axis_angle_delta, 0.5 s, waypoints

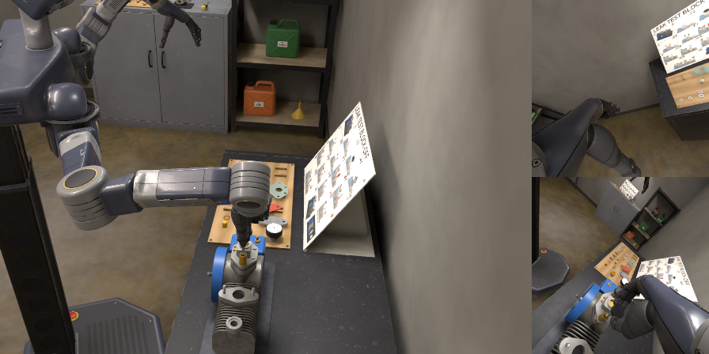R 393 -532 222, 2 1 -100, 31 95 2, 18, tips 15 29 125, 23 63 125, 6 63 125, -10 43 56, -22 42 51. L 422 297 359, 0 0 -100, -100 0 0, 96, tips 15 12 123, 21 -106 124, 4 -106 125, -13 -107 122, -28 -104 102. Base. Camera 155 -1294 887, 29 79 -55, 95 -32 4

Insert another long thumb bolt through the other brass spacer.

right position: 0.1 -0.1 -0.9; gripper: 0.4; thumb: 0.0 1.4 -0.4; index: -0.1 -0.5 -0.1; middle: 0.0 -0.9 -0.4; ring: 0.0 0.0 0.0; little: 0.0 0.0 0.0
left rotation: -0.51 -0.85 -0.11 0.1
base: 0.0 0.0 0.0
